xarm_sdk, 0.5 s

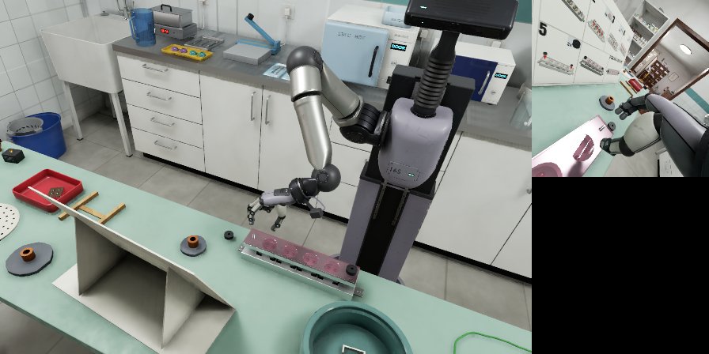R 460 -290 110, 24 -19 -95, 25 -93 25, 44, tips 12 11 104, 20 68 105, 5 68 105, -8 34 55. Base. Camera 1069 -37 765, -73 -31 -61, -42 91 5
arm.set_servo_cartesian([459.5, -290.2, 110.3, 165.2, -9.9, 17.7])
arm.set_gripper_position(467)
arm.move_thumb(12.5, 10.8, 104.5)
arm.move_index(19.7, 67.7, 105.0)
arm.move_middle(5.2, 67.7, 105.1)
arm.move_ring(-8.3, 33.9, 55.0)
base.move(0.0, 0.0, 0.0)

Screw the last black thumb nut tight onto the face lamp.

arm.set_servo_cartesian([454.1, -386.7, 112.1, 157.5, -10.3, 34.4])
arm.set_gripper_position(465)
arm.move_thumb(12.1, 10.8, 104.6)
arm.move_index(20.5, 67.9, 105.0)
arm.move_middle(4.7, 67.9, 105.2)
arm.move_ring(-8.4, 33.8, 54.3)
base.move(0.0, 0.1, 0.0)
